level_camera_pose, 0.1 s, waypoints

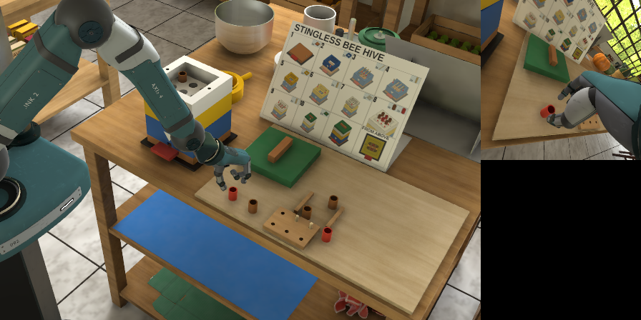R 20 986 1041, 5 100 2, 91 -5 42, 24, tips 15 20 125, 15 74 126, 7 43 74. Base. Camera 1053, 2 66 75, 100 -4 0
R505747510505600502591495542024t500500500i500500500m500500500 B500500500

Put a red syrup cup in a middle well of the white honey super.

R505750510505600502591495542024
